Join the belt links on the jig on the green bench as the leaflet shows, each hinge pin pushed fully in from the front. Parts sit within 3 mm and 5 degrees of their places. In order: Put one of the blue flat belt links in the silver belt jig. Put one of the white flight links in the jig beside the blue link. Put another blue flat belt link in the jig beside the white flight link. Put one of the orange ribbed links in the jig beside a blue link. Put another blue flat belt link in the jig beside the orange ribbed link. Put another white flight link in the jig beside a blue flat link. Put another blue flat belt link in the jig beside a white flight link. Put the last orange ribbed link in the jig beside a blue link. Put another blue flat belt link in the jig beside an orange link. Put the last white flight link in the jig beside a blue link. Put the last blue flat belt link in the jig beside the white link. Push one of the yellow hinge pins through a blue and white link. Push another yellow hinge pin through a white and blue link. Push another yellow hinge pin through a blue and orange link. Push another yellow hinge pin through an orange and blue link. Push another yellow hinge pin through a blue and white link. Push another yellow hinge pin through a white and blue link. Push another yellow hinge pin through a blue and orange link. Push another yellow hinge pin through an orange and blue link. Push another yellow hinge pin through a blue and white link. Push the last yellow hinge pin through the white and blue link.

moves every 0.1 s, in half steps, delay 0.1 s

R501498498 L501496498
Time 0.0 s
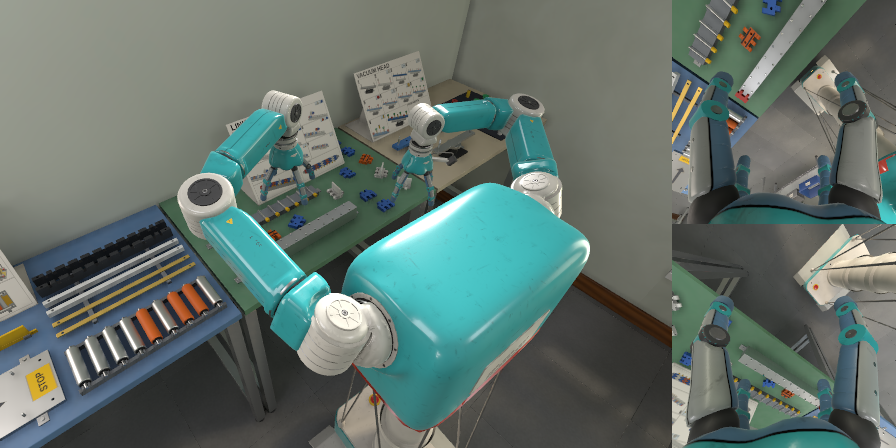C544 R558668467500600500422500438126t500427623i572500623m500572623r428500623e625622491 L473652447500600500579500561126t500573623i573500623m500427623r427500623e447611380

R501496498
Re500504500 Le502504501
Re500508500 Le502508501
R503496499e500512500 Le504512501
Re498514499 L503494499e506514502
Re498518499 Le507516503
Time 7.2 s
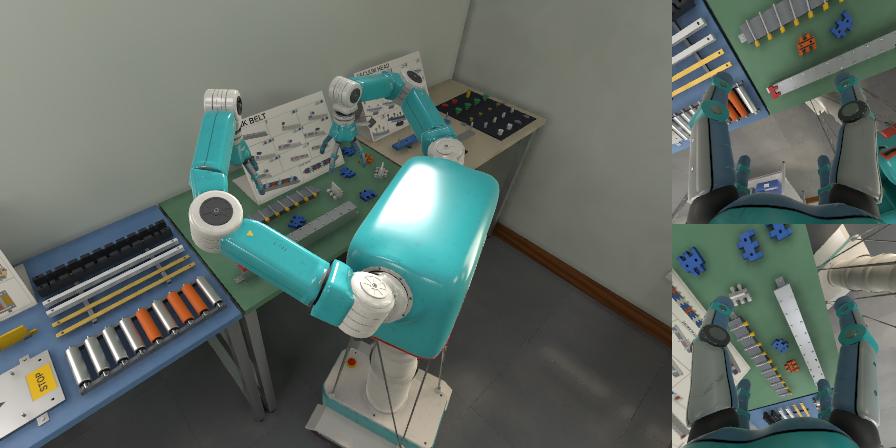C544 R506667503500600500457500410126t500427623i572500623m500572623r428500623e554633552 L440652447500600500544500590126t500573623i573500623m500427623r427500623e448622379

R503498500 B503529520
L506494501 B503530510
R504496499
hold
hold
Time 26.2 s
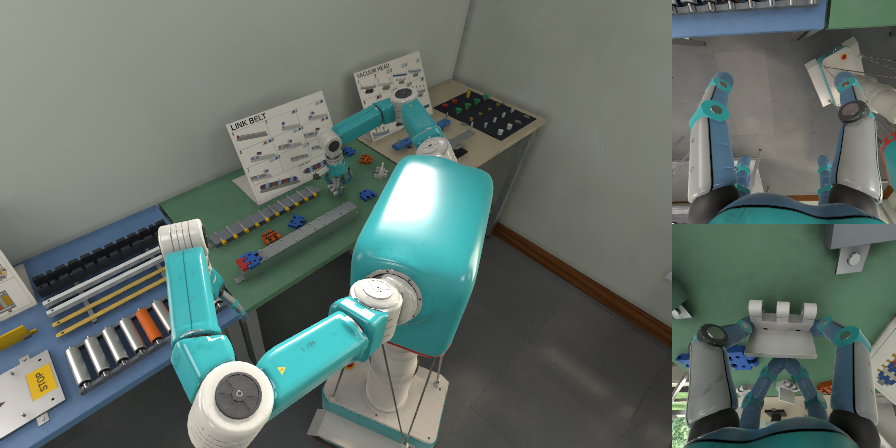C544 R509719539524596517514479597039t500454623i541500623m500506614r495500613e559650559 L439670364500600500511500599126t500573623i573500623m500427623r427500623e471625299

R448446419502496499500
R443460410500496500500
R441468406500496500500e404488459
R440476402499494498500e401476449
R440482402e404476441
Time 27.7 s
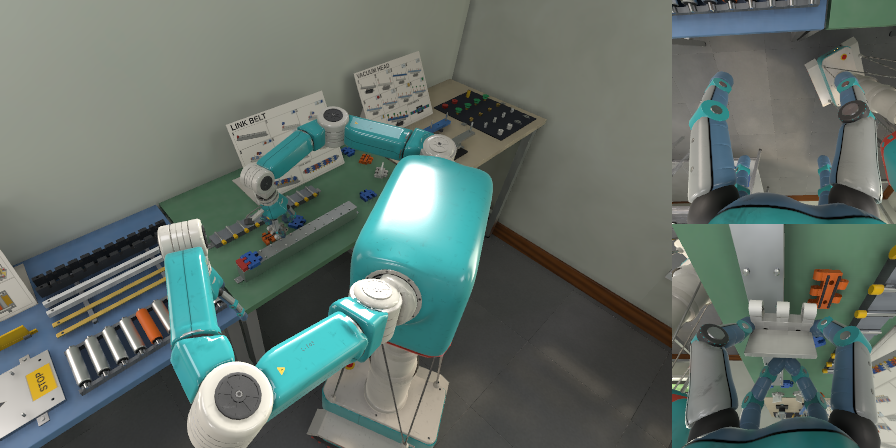C544 R462704466525595521502478597039t500454623i541500623m500506614r495500614e499645506 L438670364500600500511500599126t500573623i573500623m500427623r427500623e471625299

R466506441500496500500
R480508465
R492506486
hold
R502498499
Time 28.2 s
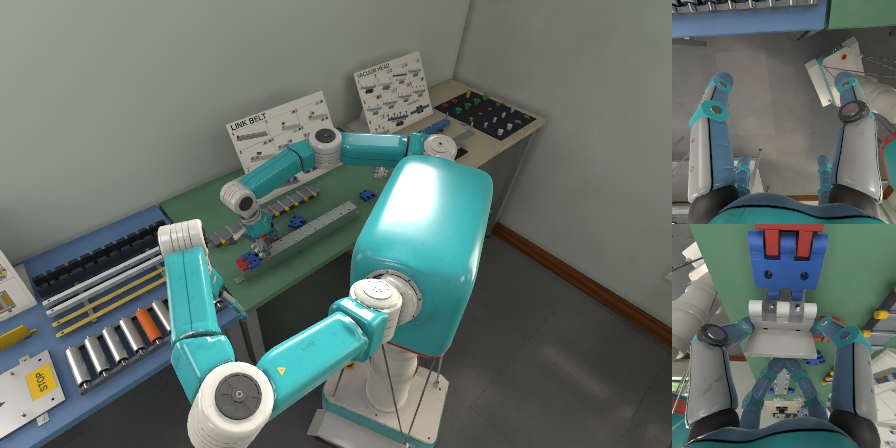C544 R453706453524594522499477597039t500454623i541500623m500506614r495500614e495648487 L439670364500600500511500599126t500573623i573500623m500427623r427500623e471625299

hold
hold
R500502500498498504500
R500506503495498507500
R500508503494498505500
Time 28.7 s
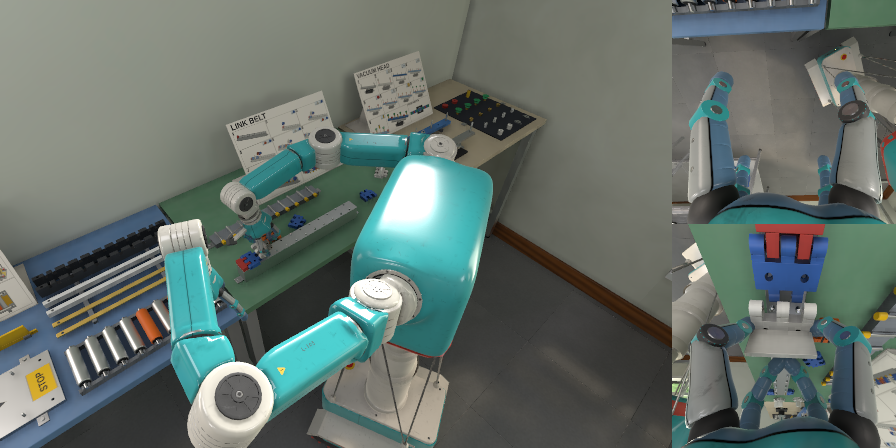C544 R453707452523595522499478598039t500454623i541500623m500506614r495500614e495649487 L439670364500600500511500599126t500573623i573500623m500427623r427500623e471625299

R501508502494498505500
R500508500
R500508500497500502500
R502508499
R500508500i461499484m500489493
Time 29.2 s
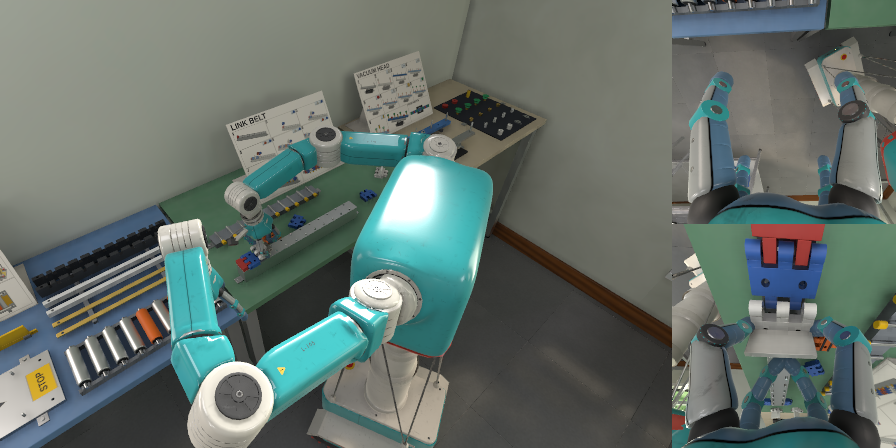C544 R452710453519596518498482598039t500454623i541500623m500506614r495500614e495650491 L439670364500600500511500599126t500573623i573500623m500427623r427500623e471625299

R500508500i461499484
R502510499i461499484
R502510499i461499484
R502506499i461499485r510500493
R502500499i461499485
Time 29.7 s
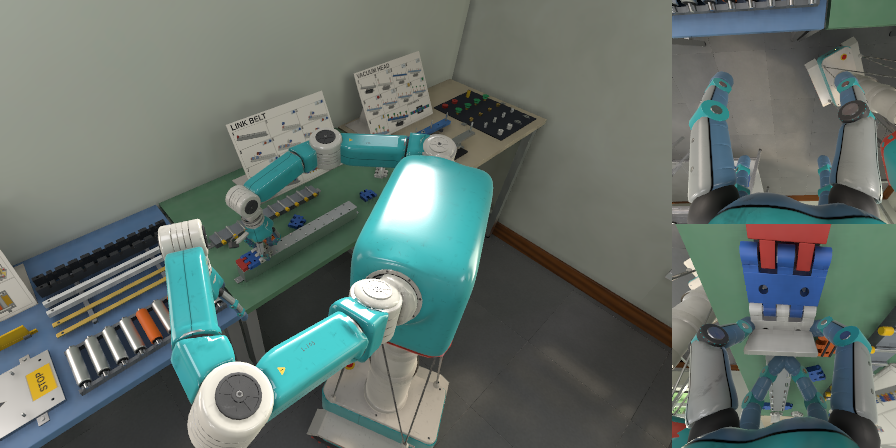C544 R452713453519597518498482598039t500454623i541500623m500506614r495500614e495652491 L439670364500600500511500599126t500573623i573500623m500427623r427500623e471625299

Ri461499485
Ri461498485
Ri461498485
Rt500517497i477499494m500494496r506500496
Rt500502500i498500500m500499500r501500500
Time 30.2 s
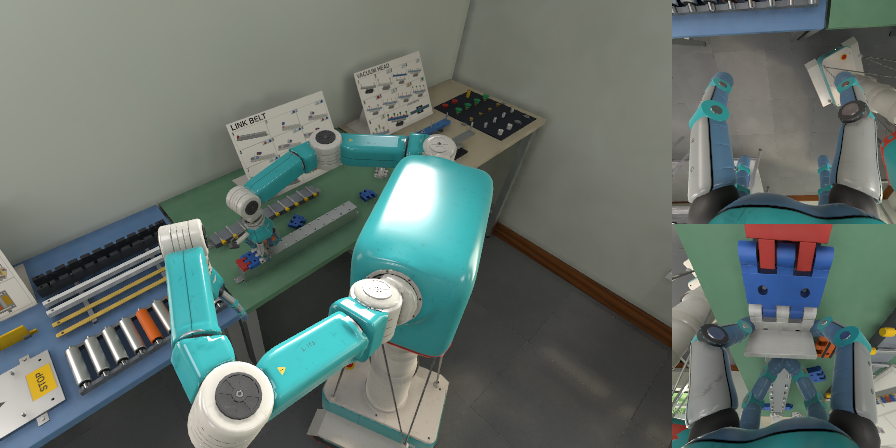C544 R452714453519597518499482598039t500454623i540500623m500506614r495500614e495652491 L439670364500600500511500599126t500573623i573500623m500427623r427500623e471625299

Rt500499500i501500500m500501500r499500500
Rt500498500i502500500m500502500r498500500
Rt500497500i503500500m500503500r497500500
Rt500494500i506500500m500512503r488500503
R502496499t500485500i516500500m500533507r466500508
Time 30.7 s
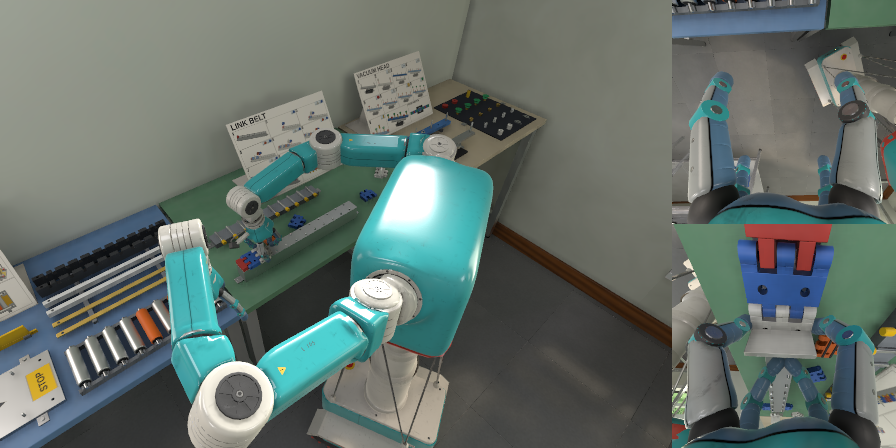C544 R452714453519597518499482598046t500450623i544500623m500509615r492500615e495652491 L439670364500600500511500599126t500573623i573500623m500427623r427500623e471625299

Ri518500500m500539508r460500508
Rt500494500i509500500m500533505r466500505
Rt500502500i499500500m500520501r479500501
Rt500506500i495500500m500510500
R500494500t500512500i497500500m500495500r505500500
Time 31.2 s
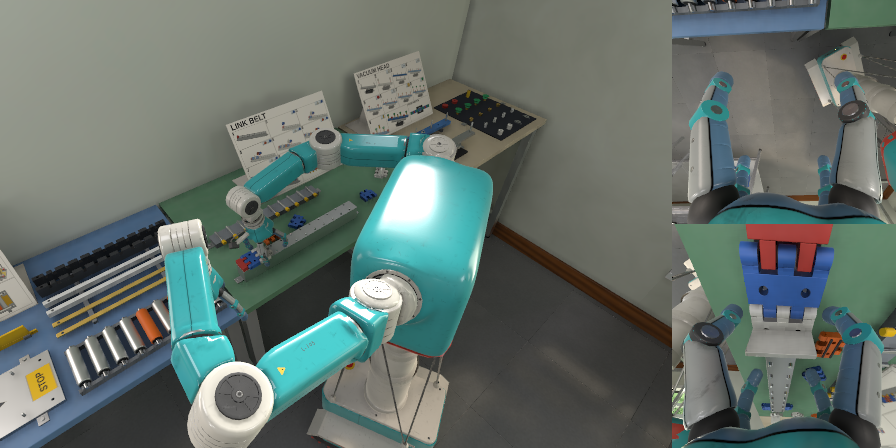C544 R452713453519597517499483598098t500438623i559500623m500549624r451500623e495652491 L439670364500600500511500599126t500573623i573500623m500427623r427500623e471625299

R500480500t500518500i490500500m500489500r511500500e501486502
R503462500i488500500r512500500e501472504
R502434503501498502500i488500500m500489500r512500500
R503410508501496502500t500493500i488500500m500488500r512500500
R506394513500492500500i488500500m500488500r512500500
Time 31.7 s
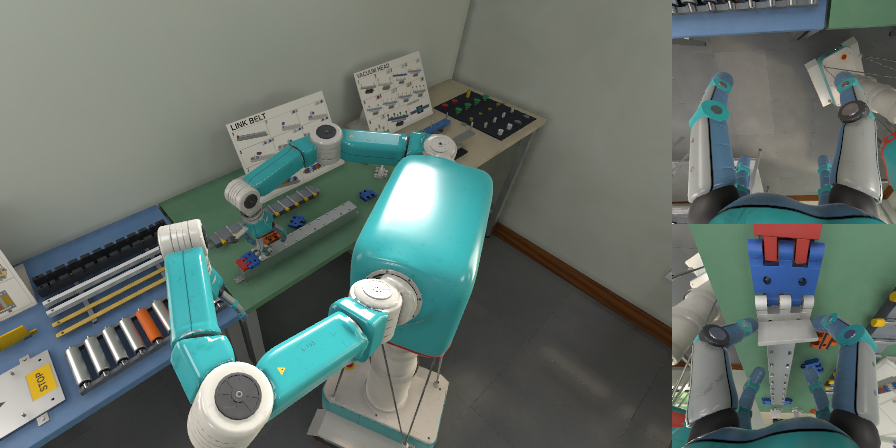C544 R453706453519597518498482598072t500456623i546500623m500541623r459500623e495647492 L438670364500600500511500599126t500573623i573500623m500427623r427500623e471625299

R510390523499486498500i488500500m500487500r513500500e510438523
R515392534500480500500i488500500m500487500r513500500e519422531
R519400546500472500500i488500500m500494500r506500500e527414537
R525426557500464500500i488500500m500494500r506500500e533430551
R530450570500458500500t500515499i486500495m500485493r515500493e536452568
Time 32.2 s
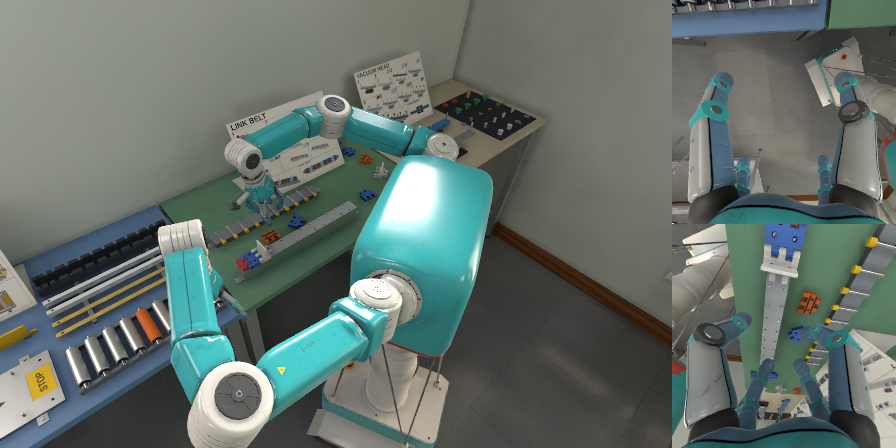C544 R456679461515597520483482597064t500447623i529500623m500524624r476500624e499628499 L439670364500600500511500599126t500573623i573500623m500427623r427500623e471625299

R536476587500450500500t500505500i497500500m500497500r502500500e541478587
R540490599500442500500t500511499i498500500e551492600
R542496604500438500500t500512500e561498602
R544496603500438500500i500500501
R545496605500438500500t500512500m500501500r499500500
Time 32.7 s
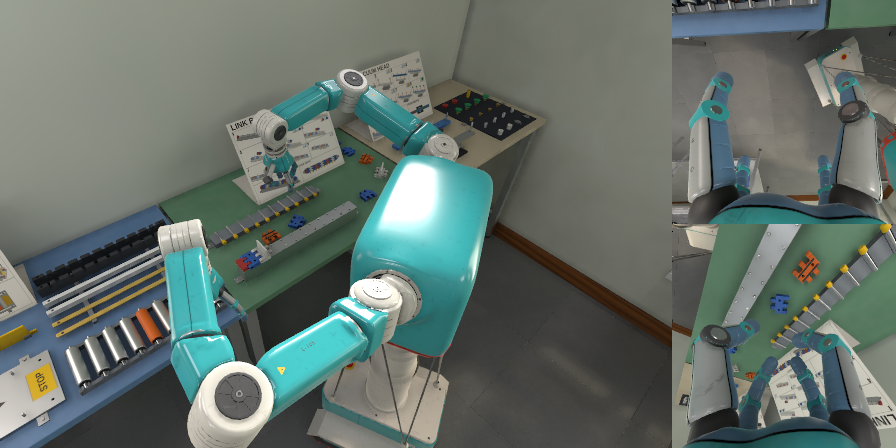C544 R465672484504597525440482578046t500460623i521500623m500520623r480500623e512621522 L439670364500600500511500599126t500573623i573500623m500427623r427500623e471626299

R545498605500438500500t500512500
R543496606500438500500t500510500i498500499m500499499r502500499
R543496606502438499500t500511496i483500492m500483492r517500492
R545496605502438499500t500503500i499500500m500501500r499500500e607508561
R545498605500438497500t500505499i494500498m500494498r506500498
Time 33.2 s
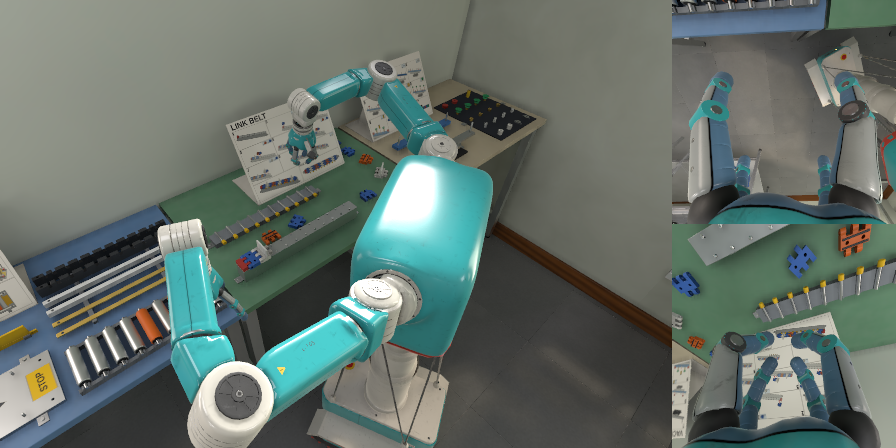C544 R476672512489597523407482532026t500478622i517500622m500517622r483500622e536624546 L439670364500600500511500599126t500573623i573500623m500427623r427500623e471625299

R546498606500436497500t500510496i490500494m500490494r510500494
R545498608500436500500t500500501i506500502m500506502r494500502
R545496608500436500500t500496502
R546496606500436497500
R546498606500436497500
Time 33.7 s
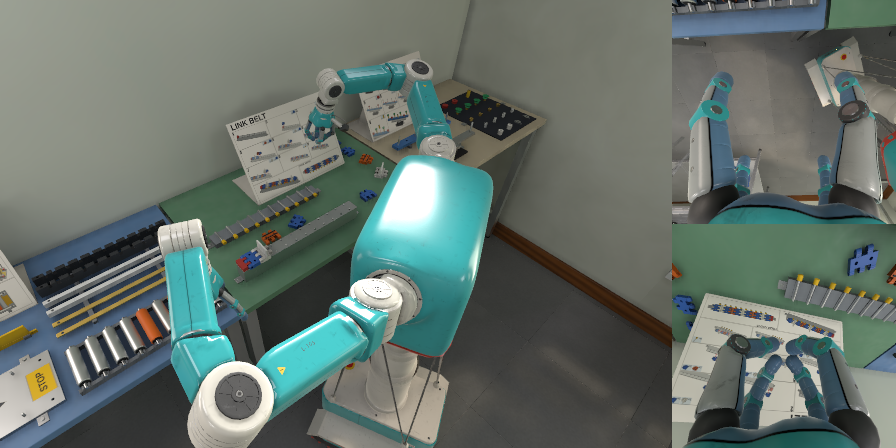C544 R488672540479597513405482476020t500482622i515500621m500515621r485500621e566627556 L439670364500600500511500599126t500573623i573500623m500427623r427500623e471625299

R544500603500438500500
R545500605500436500500
R545502605502436499500
R544512603500436497500
R543526599499438498500
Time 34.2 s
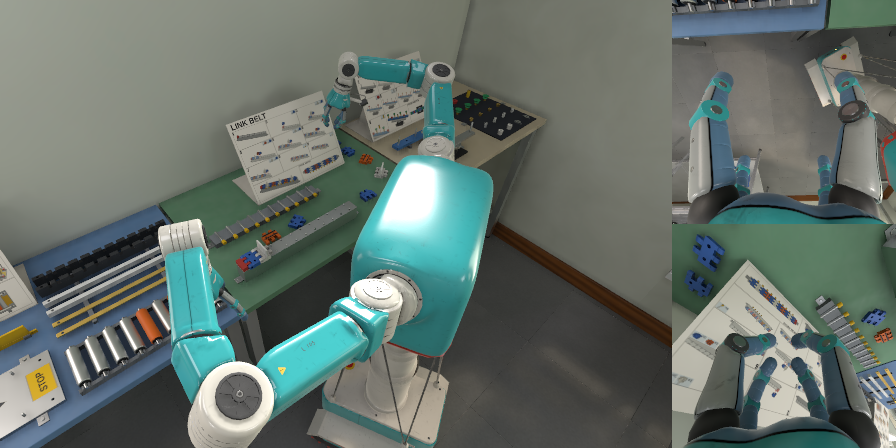C544 R499673568475597499433482428028t500479623i520500623m500521623r479500623e582629557 L439670364500600500511500599126t500573623i573500623m500427623r427500623e471625299

R541544593500442500500
R537558585500446500500
R534572578500450500500
R529582569500456500500e466534509
R525590557500464500500e465538507
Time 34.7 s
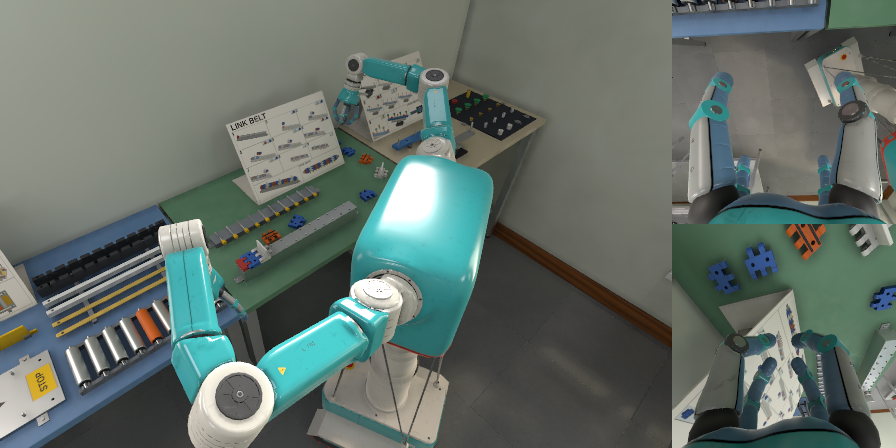C544 R509685592479597487477482404028t500479623i520500623m500521623r479500623e579635558 L439670364500600500511500599126t500573623i573500623m500427623r427500623e471625299

R522596544500472500500e465544507
R516600530502480499500e473548504
R511594520503486500500e474546506
R507572509
R505546503500498500500
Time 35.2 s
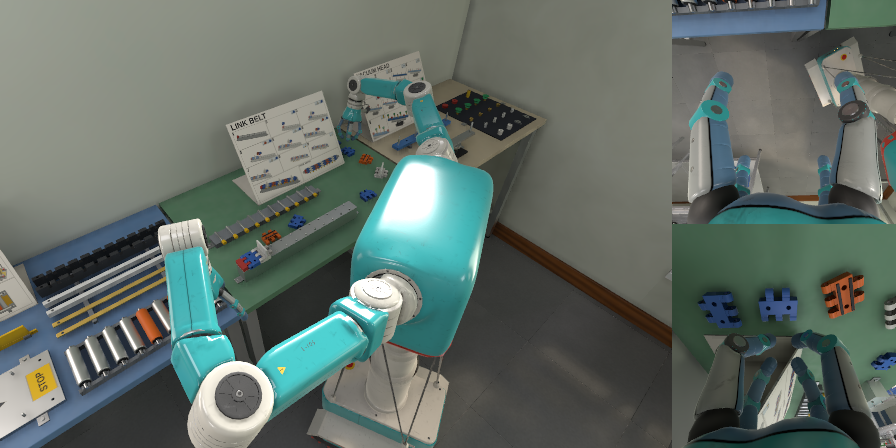C544 R513711604483597483501483402028t500479623i520500623m500521623r479500623e570647560 L439670364500600500511500599126t500573623i573500623m500427623r427500623e471625299

R501522502
R500508500
hold
R502498499
hold
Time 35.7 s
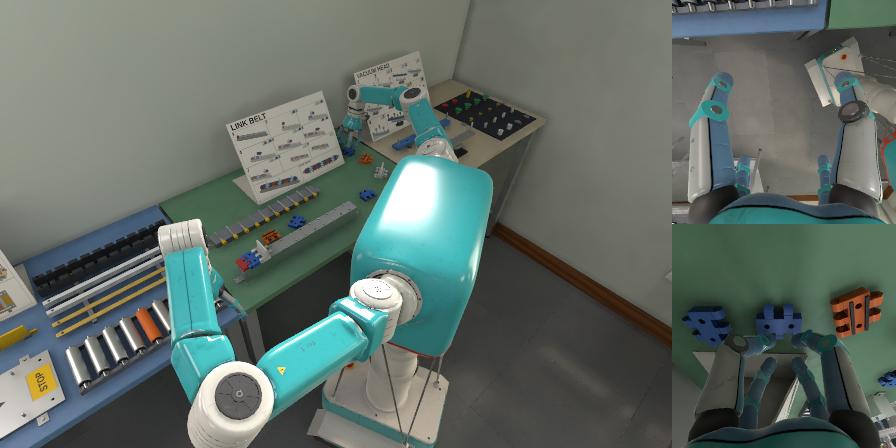C544 R514718604483597483501483402028t500479623i520500623m500521623r479500623e569651560 L439670364500600500511500599126t500573623i573500623m500427623r427500623e471625299

hold
R500498500
R499502498
R497506500
R497508500
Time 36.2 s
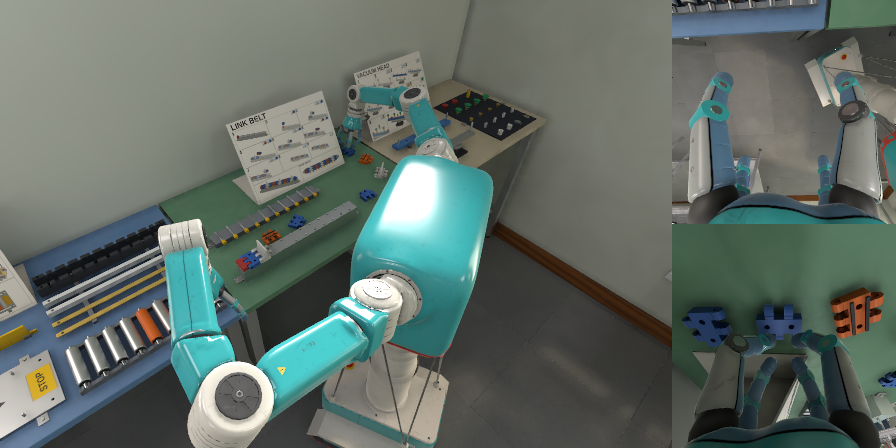C544 R514719604483597483501483402028t500479623i520500623m500521623r479500623e568651560 L439670364500600500511500599126t500573623i573500623m500427623r427500623e471625299

R497508500
R497508500
R497508500
R497508500
R497508500
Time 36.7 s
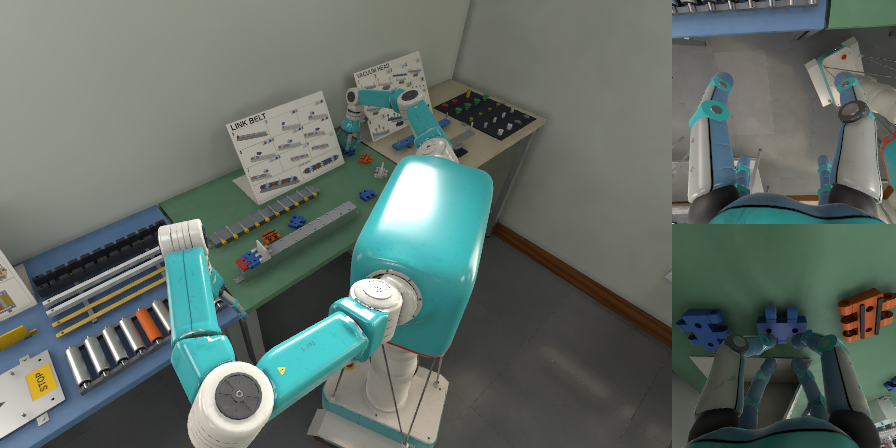C544 R512721604483597483501483402028t500479623i520500623m500521623r479500623e567653560 L439670364500600500511500599126t500573623i573500623m500427623r427500623e471625299

R500508500
R501510502
R500510500
R502496499
hold
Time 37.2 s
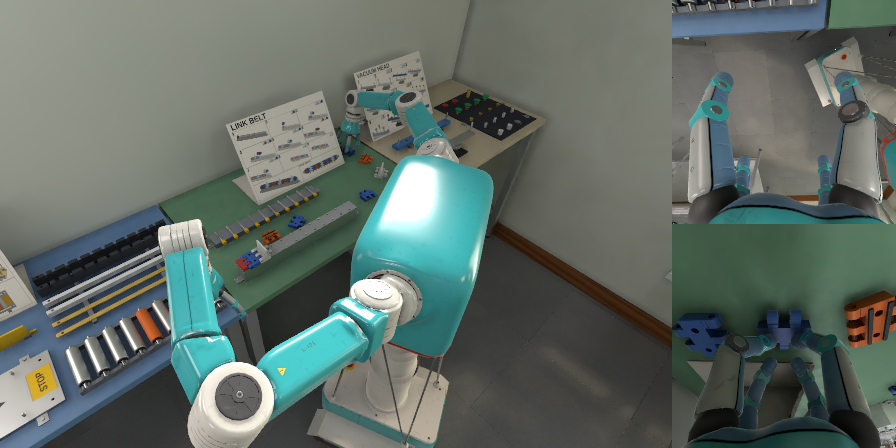C544 R512723605483597483501483401027t500480623i520500622m500521623r479500623e565654560 L439670364500600500511500599126t500573623i573500623m500427623r427500623e471625299

Ri501500501
Ri501500500
hold
hold
R500500500
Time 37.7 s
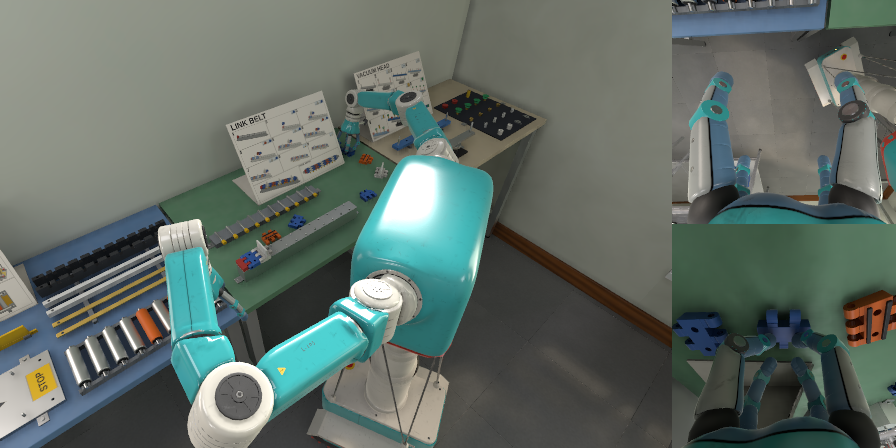C544 R512723605483597483501483401028t500479623i521500623m500521623r479500623e566654560 L439670364500600500511500599126t500573623i573500623m500427623r427500623e471625299

R502502499500498500500
R502502496500490500500
R504502492500482500500
R506502488498476501500
R507502487498472501500
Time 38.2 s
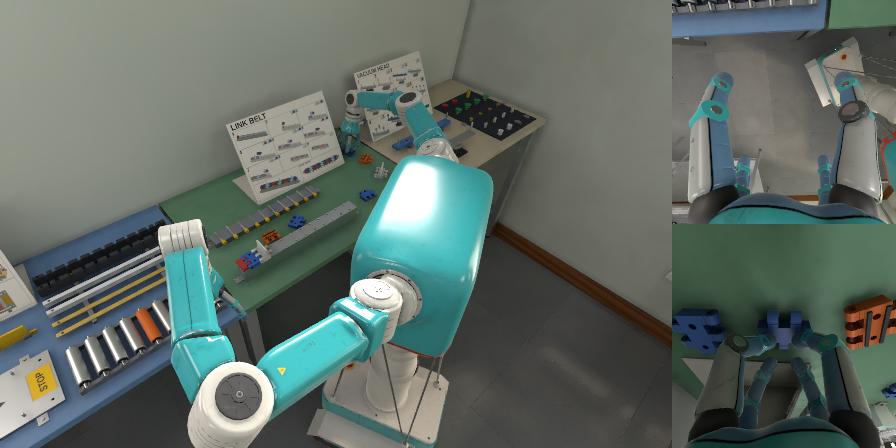C544 R512723604484597482508483402028t500480623i520500623m500521623r479500623e566654560 L439670364500600500511500599126t500573623i573500623m500427623r427500623e471625299

R507500487500468500500i501500501
R507500487499470498500t500499501
R506500488499476498500
R504498492498482501500i501500501
R503486495498490501500
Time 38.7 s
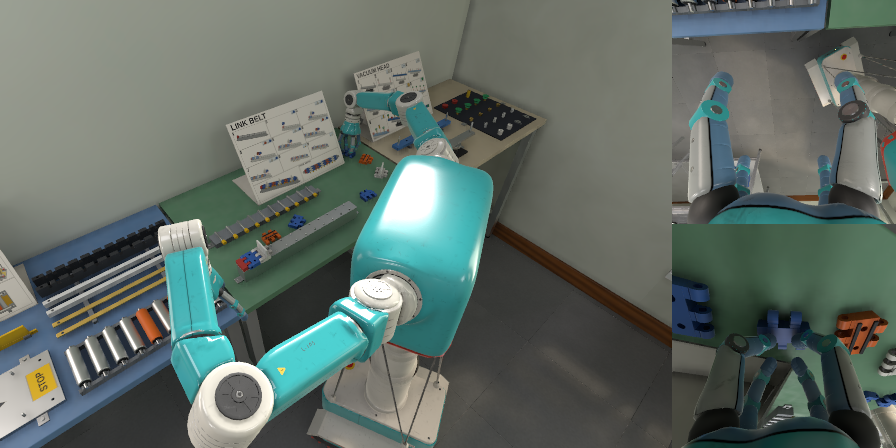C544 R514723601489597479532483407028t500480623i520500623m500521623r479500623e566654560 L439670364500600500511500599126t500573623i573500623m500427623r427500623e471625299

R502474499t500495500i504500500m500504500r496500500
R500466500t500487500i512500500m500513500r488500500
R502470499t500485500i515500500m500515500r485500500
R502482499
Rm500507500
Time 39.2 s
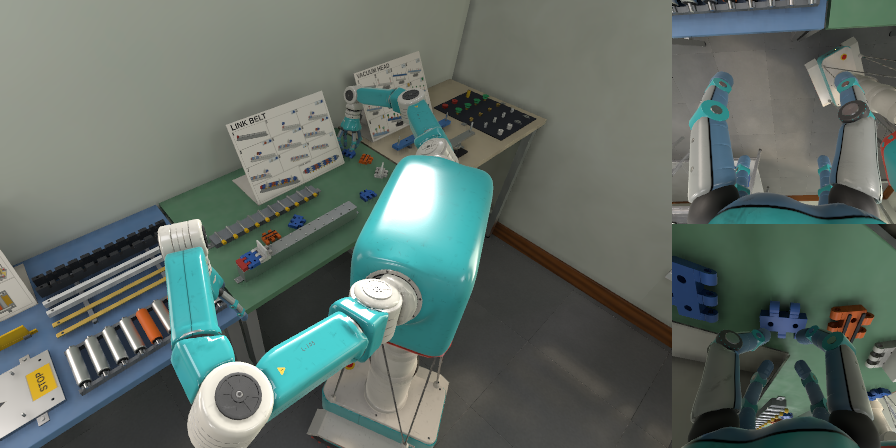C544 R514718600490597478536483408048t500469624i530500624m500530623r471500623e567652560 L439670364500600500511500599126t500573623i573500623m500427623r427500623e471625299

R500496500r495500500
hold
R500494500r497500500
R500480500
R502462499502498499500
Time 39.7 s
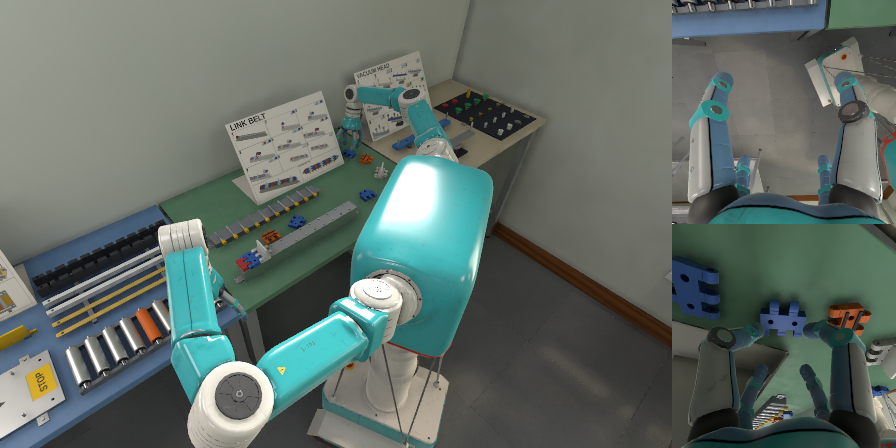C544 R514717600490597478536483408060t500463624i536500624m500536623r463500623e567652560 L439670364500600500511500599126t500573623i573500623m500427623r427500623e471625299

R509432493
R518410488502496499500e533446497
R534400478502492499500r501500500
R546404468502490499500
R560412460503488500500
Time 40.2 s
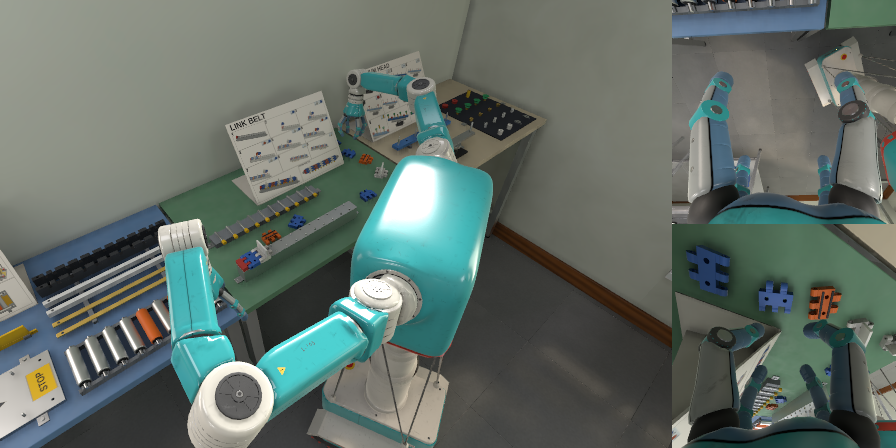C544 R518699597491597478539484410060t500463624i536500624m500536623r462500623e574641560 L439670364500600500511500599126t500573623i573500623m500427623r427500623e471626299

R568420454504486499500
R573426447503484498500
R575436443503480498500
R575444437504478499500
R575450430504476499500
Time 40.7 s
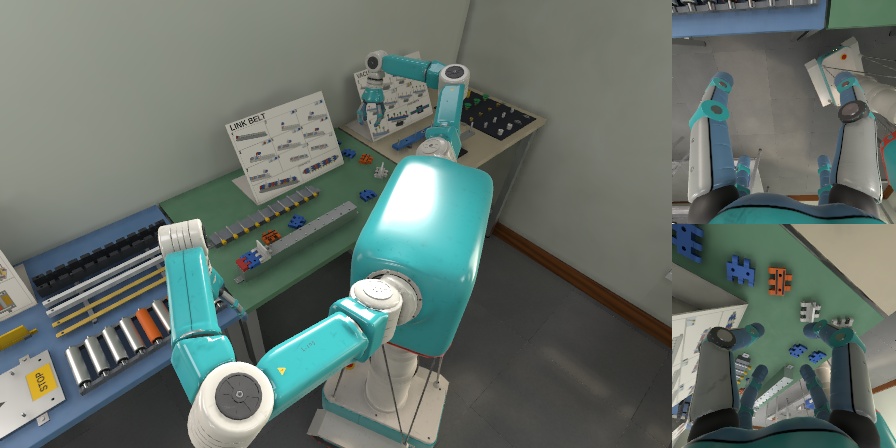C544 R536680584495598481551486415060t500463624i536500624m500537623r463500623e597628553 L439670364500600500511500599126t500573623i573500623m500427623r427500623e471626299

R567456421506474498500
R554464414507470499500
R523476407507468499500
R492488407507466499500
R456496412508466501500
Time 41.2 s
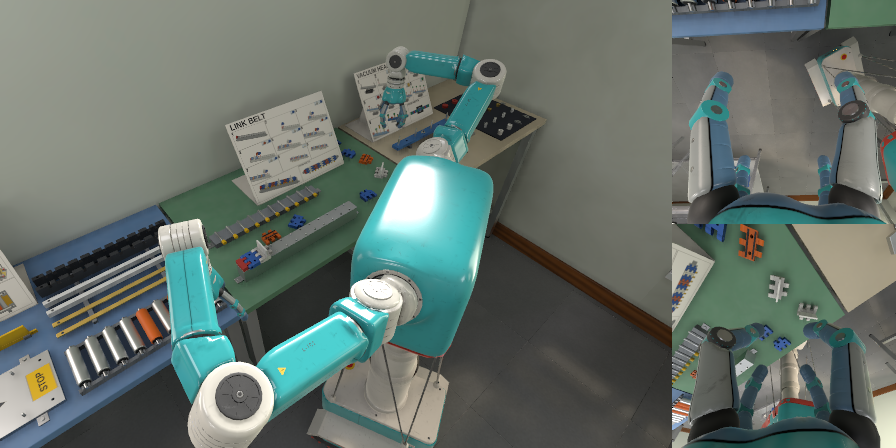C544 R551670562500599488571492430060t500463624i536500624m500537623r463500623e616619539 L439670364500600500511500599126t500573623i573500623m500427623r427500623e471626299

R428498422507468502500
R410498431506470501500
R401498440504474502500
R398500448505478503500
R397500451505480503500
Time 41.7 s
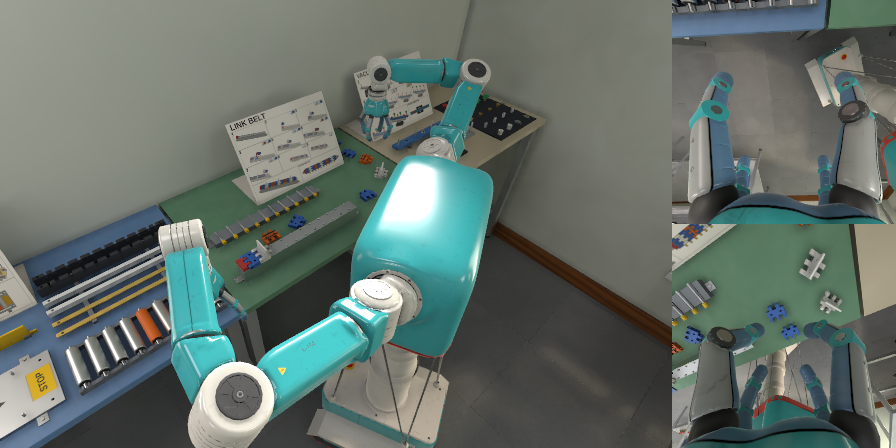C544 R533670542502600495588496453060t500463624i536500624m500537623r463500623e603623549 L439670364500600500511500599126t500573623i573500623m500427623r427500623e471626299

R403498455502482503500e383530537
R410498461502482503500e392522522
R435498473502488503500e421514509
R459498481501492502500e450510504
R483498491e477502500
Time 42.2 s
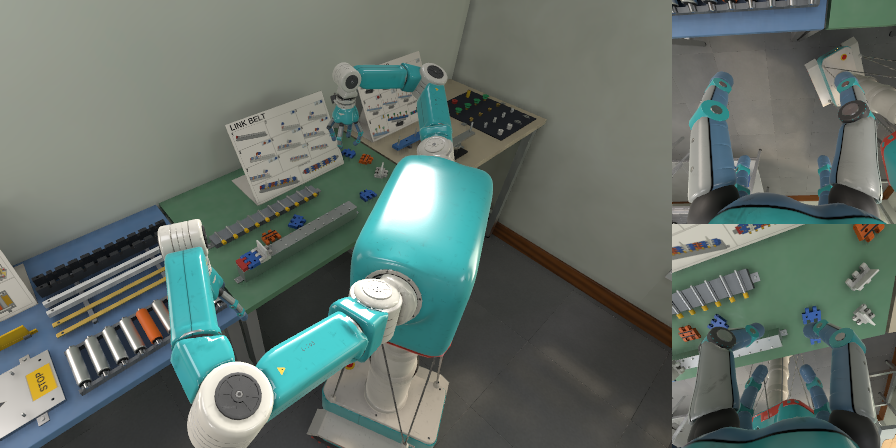C544 R508670532501600499595499468060t500463624i536500624m500537623r463500623e574630558 L438670364500600500511500599126t500573623i573500623m500427623r427500623e471625299

R496498498
hold
hold
B500500501
B497500510
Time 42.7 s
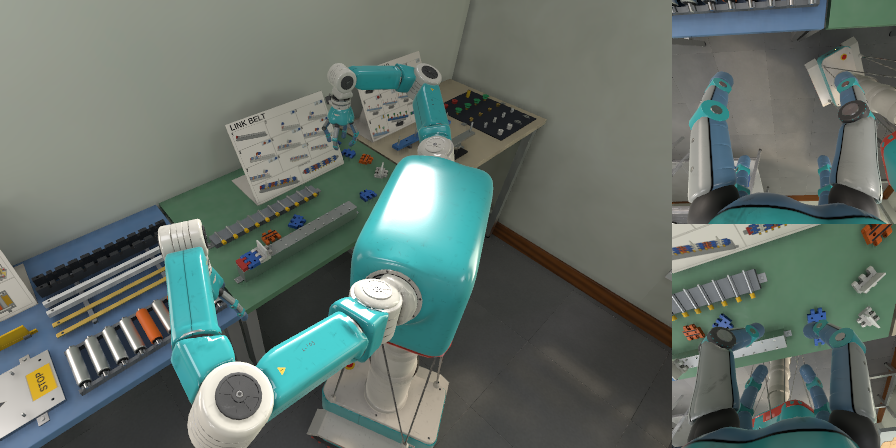C544 R506670531500600499595500469060t500463624i536500624m500537623r463500623e571631558 L439670364500600500511500599126t500573623i573500623m500427623r427500623e471625299

B492500526
L505496496 B488500544
R504496495 L506496495 B485501556
L503498498 B482502564
B482503569
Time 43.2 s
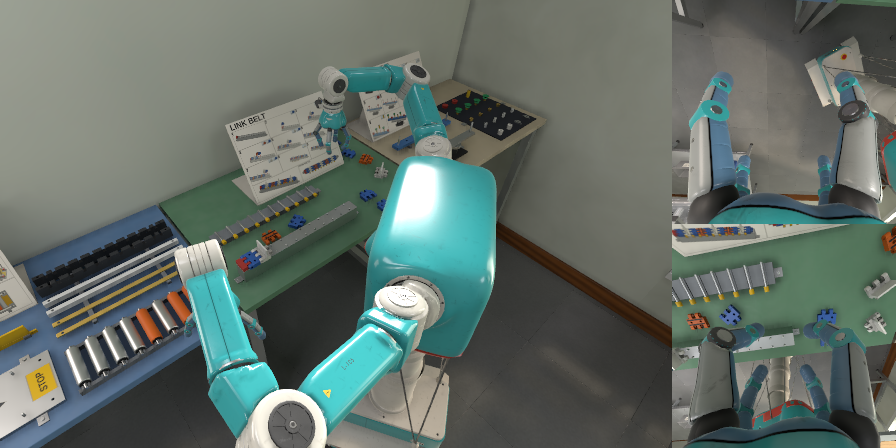C544 R498670523500600499598500481060t500463624i536500624m500537623r463500623e561631558 L451670349500600500499500600126t500573623i573500623m500427623r427500623e487625290

B484505567
B487506558
L497498499 B491508545
L497498499
hold
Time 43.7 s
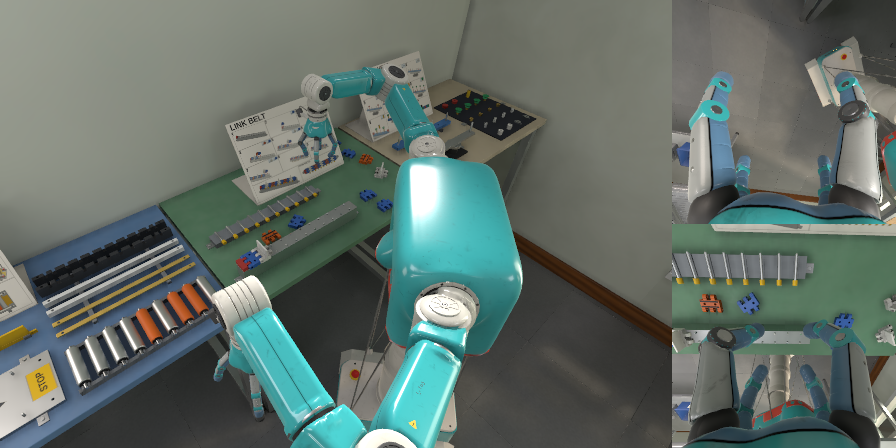C544 R488670511500600500600500497060t500463624i536500624m500537623r463500623e544631555 L470670332500600500483500599126t500573623i573500623m500427623r427500623e517625279

R502498504 L497498503
hold
hold
hold
hold
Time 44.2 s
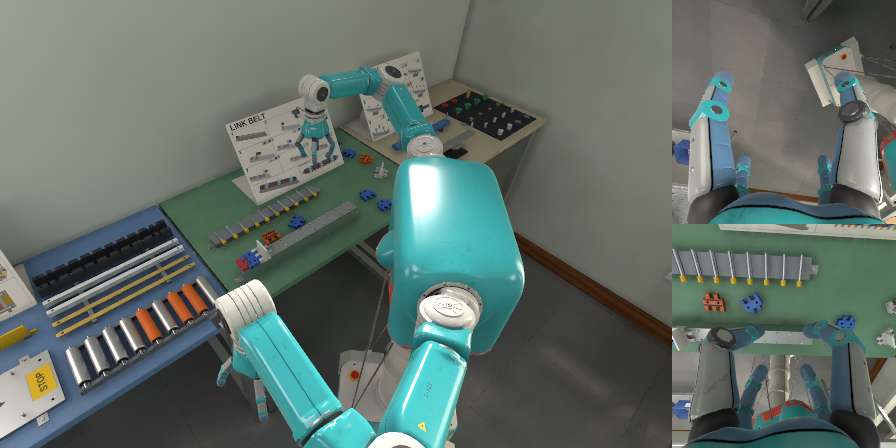C544 R487670511500600499600500498060t500463624i536500624m500537623r463500623e541631555 L471669331500600500482500598126t500573623i573500623m500427623r427500623e520625278

hold
R502498499
hold
R503498501t500495500i506500500m500506500r495500500 B500500500
R504496505500504500500t500486500i514500500m500514500r487500500
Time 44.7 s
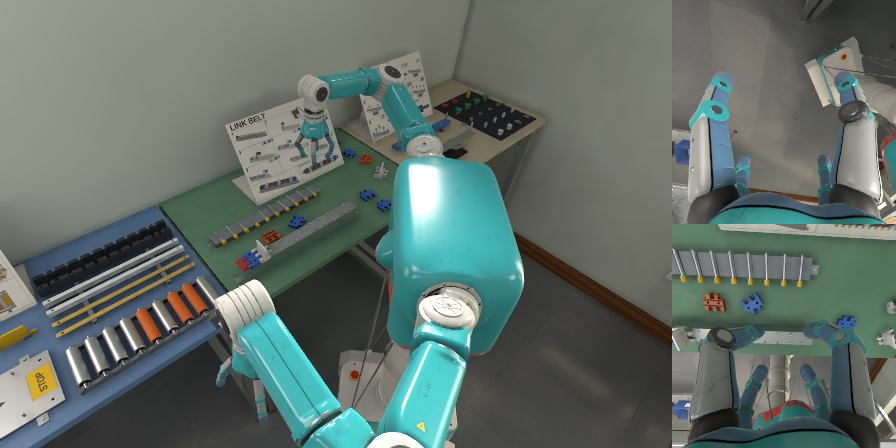C544 R486670511500600499600500498060t500463624i537500624m500537623r463500623e541631555 L470670331500600500482500598126t500573623i573500623m500427623r427500623e520625278

R507496512500508500500t500483500i517500500m500517500r483500500
R513496527497518499500
R520496546497532497500
R531496567497548497500
R540496585494560496500
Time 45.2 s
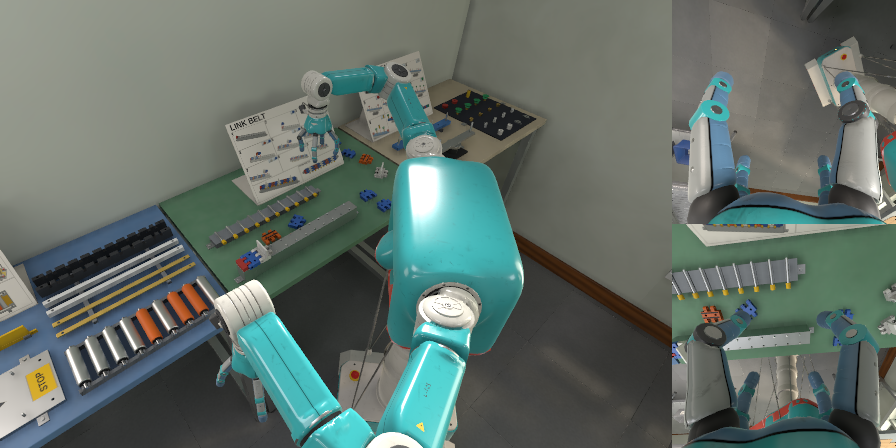C544 R489670518502600497598498480094t500446624i553500624m500553623r446500623e547630556 L470670331500600500482500598126t500573623i573500623m500427623r427500623e520625278

R545498596492568497500m500501500
R544502601493572498500
R544506601493572498500
R545508603493574498500
R542510602492572501500
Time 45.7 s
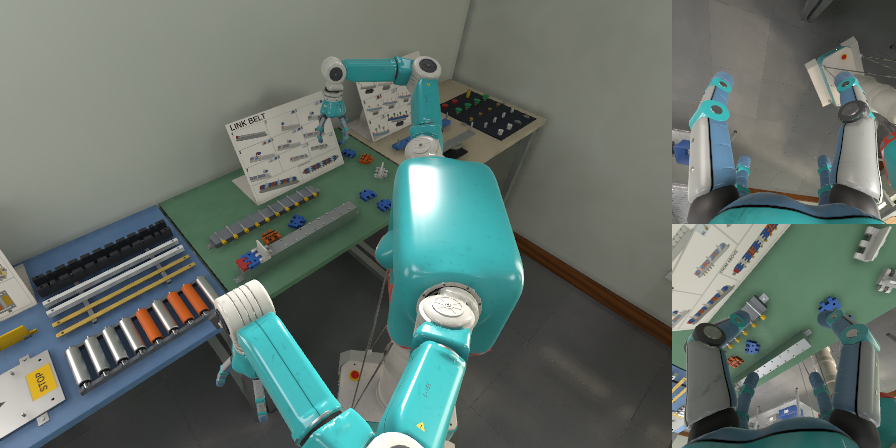C544 R501671544499599489566492425095t500446624i554500624m500554623r446500623e570625557 L470670331500600500482500598126t500573623i573500623m500427623r427500623e520625278

R542512600493572503500
R542516600495572504500e544490487
R539520599495572504500
R535522598494574507500
R532526597496574506500
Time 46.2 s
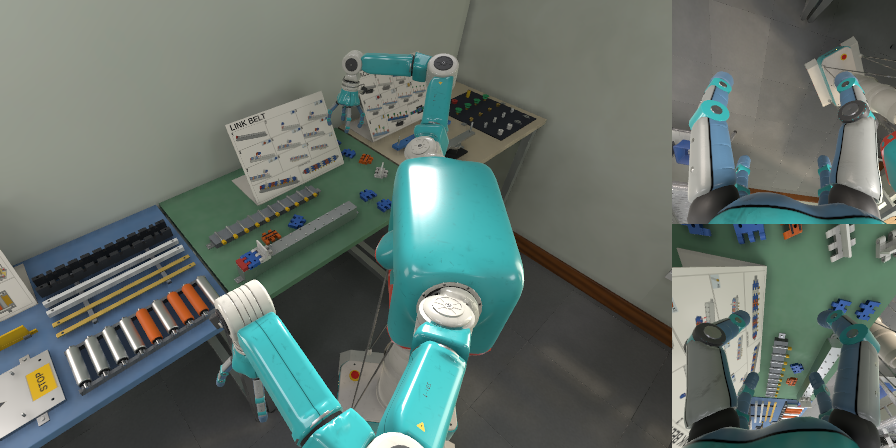C544 R510676571487598486505486401095t500446624i554500624m500554623r446500623e583621553 L470670331500600500482500598126t500573623i573500623m500427623r427500623e520625278

R528530592497572508500
R523534590499572509500
R518540590499572509500
R509548587499570509500
R497556585501572508500
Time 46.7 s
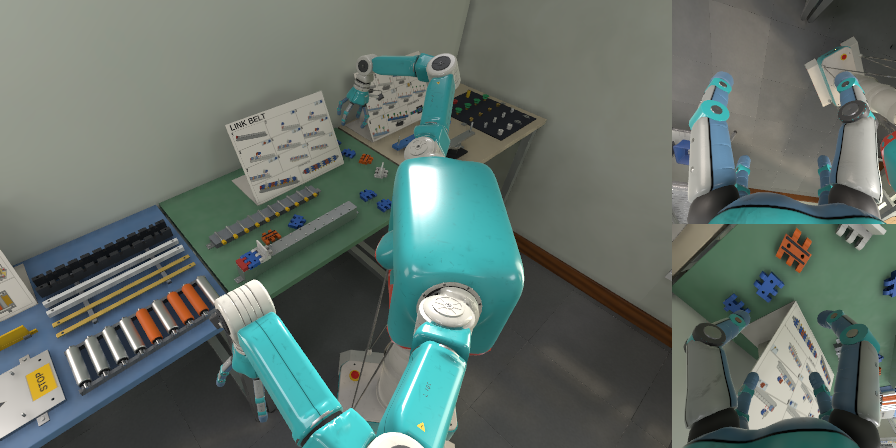C544 R516685596473596496442480421096t500446624i554500624m500554623r446500623e585621553 L471670331500600500482500598126t500573623i573500623m500427623r427500623e520625278

R483564582503570507500
R469568575503566507500
R458572568505564507500
R446572558505558507500
R439568546505548507500
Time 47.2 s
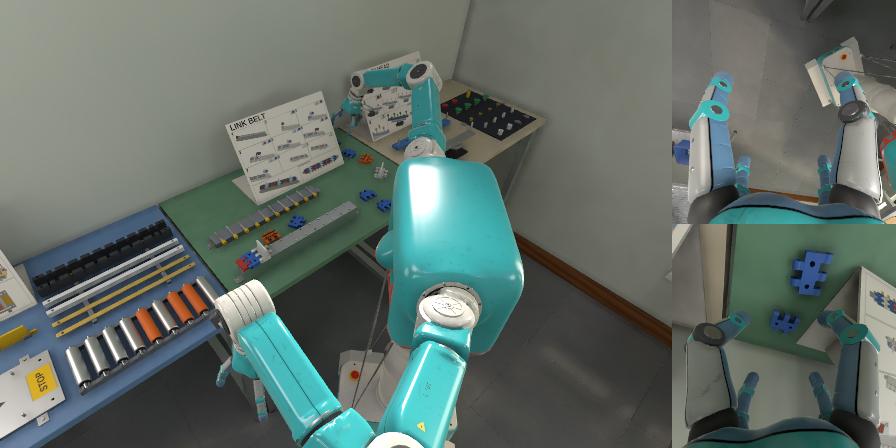C544 R508703617470594515408476469096t500446624i554500624m500554623r446500623e572629558 L471670331500600500482500598126t500573623i573500623m500427623r427500623e520625278

R440560534504538505500
R449548524503528503500
R467528515503518501500
R483512507503508501500
R493504503503504501500
